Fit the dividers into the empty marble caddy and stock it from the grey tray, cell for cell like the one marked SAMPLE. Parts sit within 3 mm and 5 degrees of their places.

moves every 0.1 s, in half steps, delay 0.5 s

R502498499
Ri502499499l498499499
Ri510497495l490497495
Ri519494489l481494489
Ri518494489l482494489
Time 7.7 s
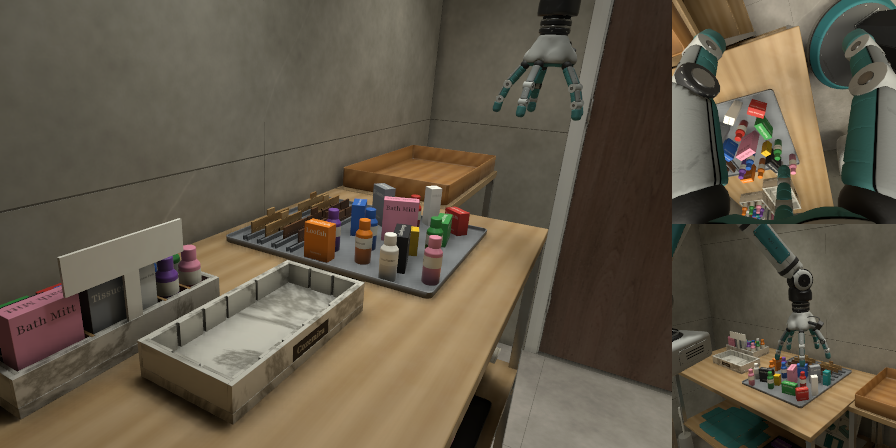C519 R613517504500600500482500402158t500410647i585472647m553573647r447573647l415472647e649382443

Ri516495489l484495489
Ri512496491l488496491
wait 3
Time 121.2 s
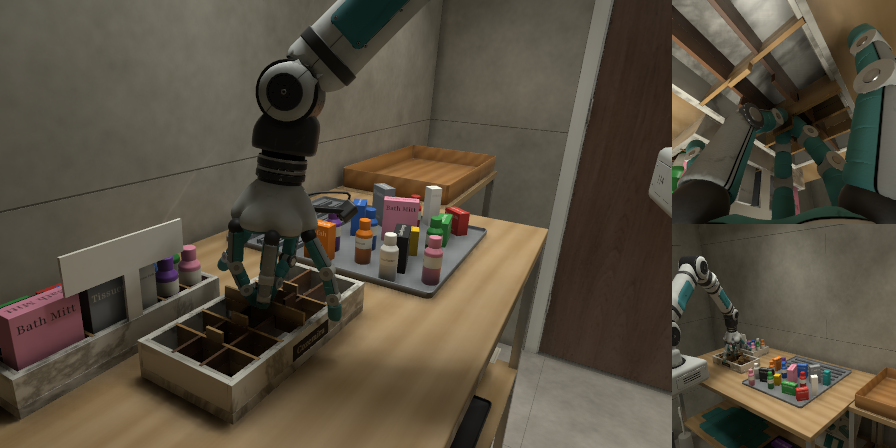C519 R482570379489599490450486415000t500493645i589471645m505507647r494507647l400467640e567442384

R503502505499500498500
R506500501504500509500t501519486m485481482r511481485
R504500499501500502500t501520486m486482484r512481485
R500500498494502492500
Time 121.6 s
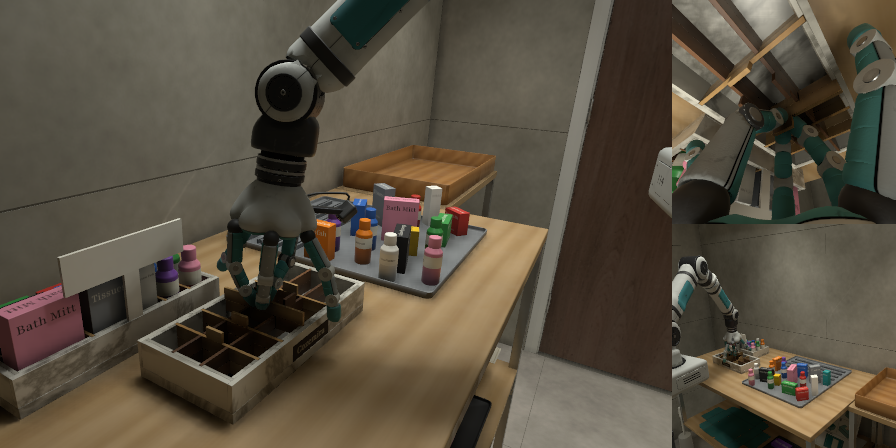C519 R482570379489599491450486415000t500493645i589471645m505507647r494507647l400467640e566442384

R500502498499502498500
R504502499506500510500t501519486m486481483r511481485
R506502500504500507500
R506504501499500498500
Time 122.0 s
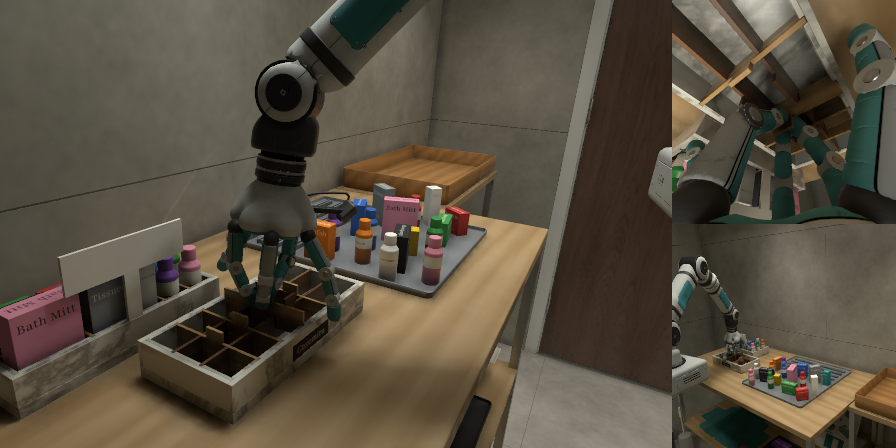C519 R481570379489599491450486415000t500493645i589471645m505507647r494507647l400467640e566442384

hold
R504504501
R504504501498500500500
hold
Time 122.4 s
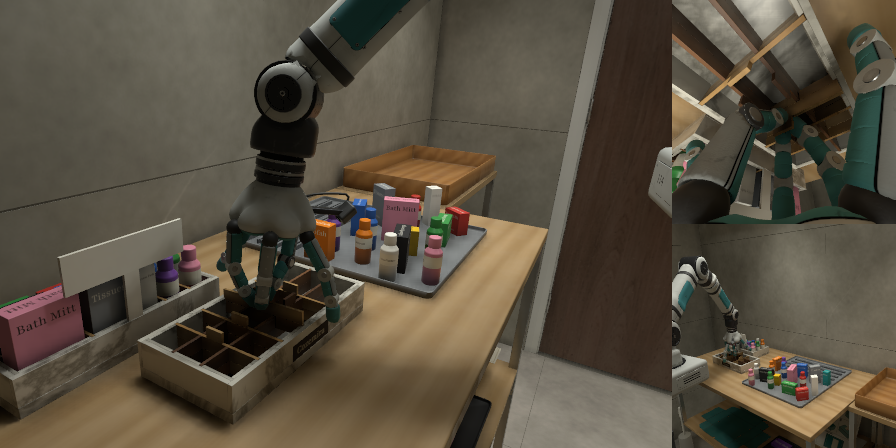C519 R481570379487599491449486415000t500493645i589471645m505507647r494507647l400467640e567442383

hold
R506500500503500503500
R506496500505500505500
R504494499505500505500
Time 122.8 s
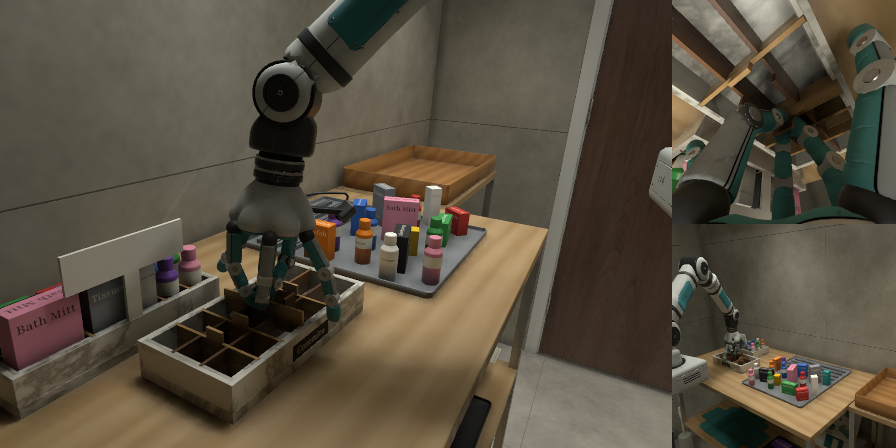C519 R481571379489599490449486415000t500493645i589471645m505507647r494507647l400467640e566443384

R504492499505500505500
hold
hold
R501496502500500502500
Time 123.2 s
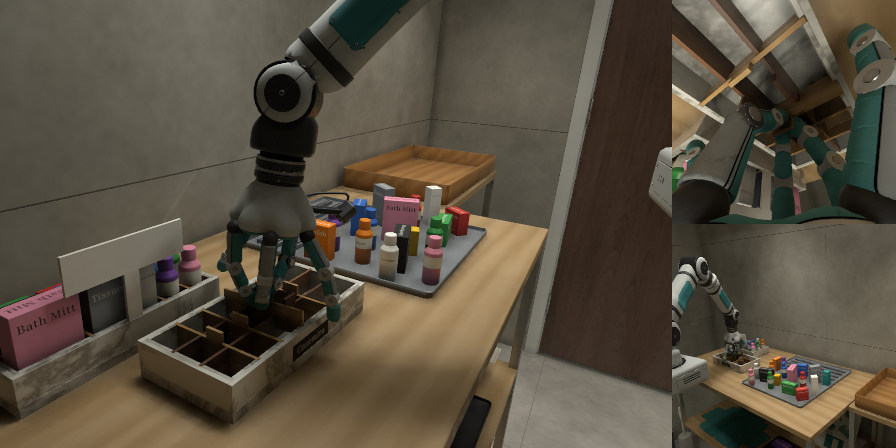C519 R481570379488599491450486415000t500493645i589471645m505507647r494507647l400467640e567442383

hold
Rt501519487m485481482r512481485
hold
R502498500500500498500
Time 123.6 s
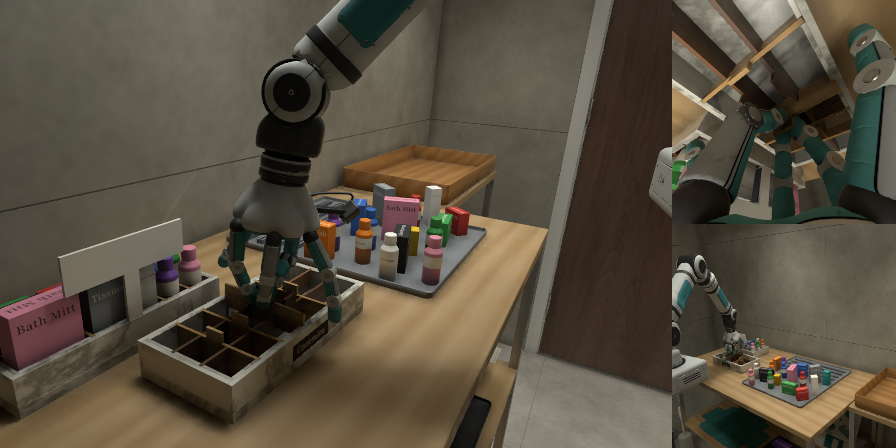C519 R482570378485599493450487414000t500493645i589471645m505507647r494507647l400467640e568440383

R502498500499500496500
R500498502499500496500
hold
R502500500501500502500
R502502500503500505500m484480481r511482486
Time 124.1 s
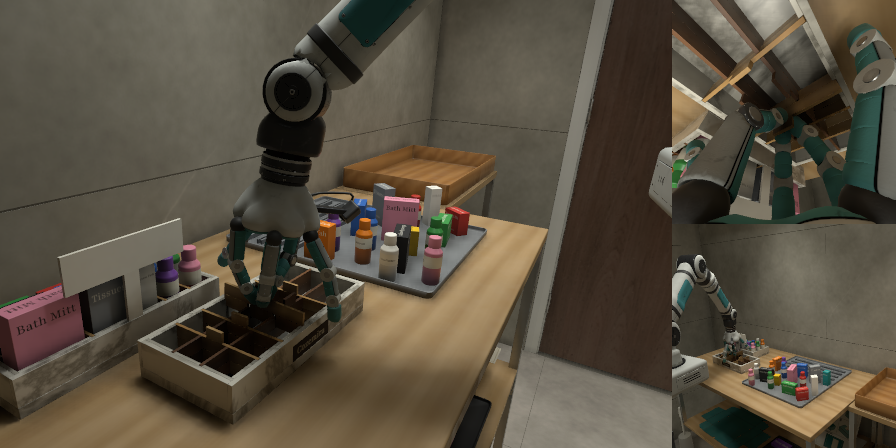C519 R482570379485599493450487414000t500493645i589471645m505507647r494507647l400467640e568440383

R501500502499500498500
R501498502494500490500
R502498500499500498500
R500498498504500509500
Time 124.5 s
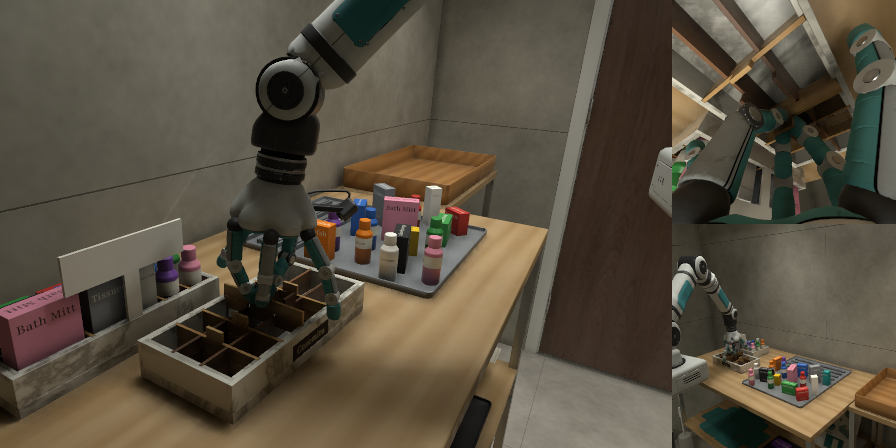C519 R481570379487599493450488414000t500493645i589471645m505507647r494507647l400467640e567441383

R502498499501500502500
R502498500496500491500
R503500503499500498500
R505498505504500509500m483480480
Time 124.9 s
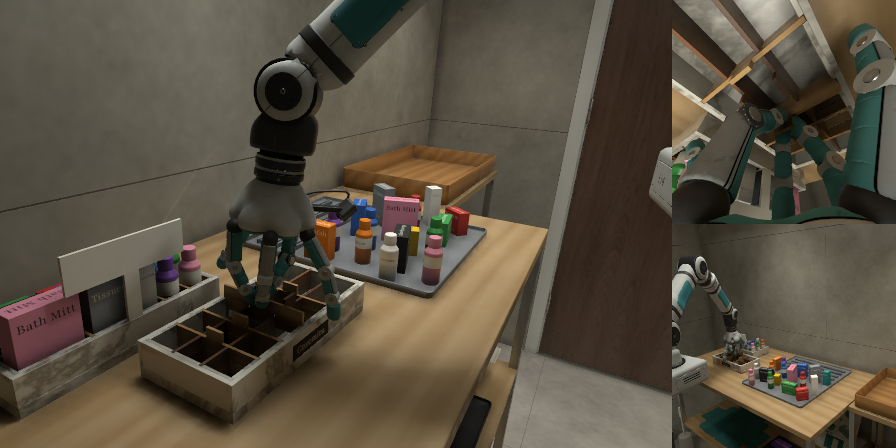C519 R481570379490599492450488415000t500493645i589471645m505507646r494507647l400467640e566442383

R505496503499500504500
R503498503494500492500t500520486m487482484r513481485
R500500500499502498500m486480482r512482486
R500500498506500508500
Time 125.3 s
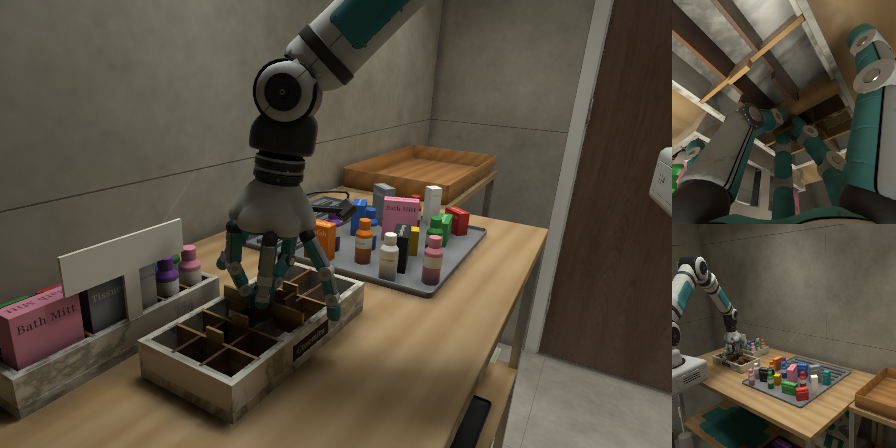C519 R481570378490599492450488414000t500493645i589471645m505507646r494507647l400467640e566442383

R503496497501500502500
R502496500496500493500
R501500504498500500500t500519487m484480481
R503500503504500509500
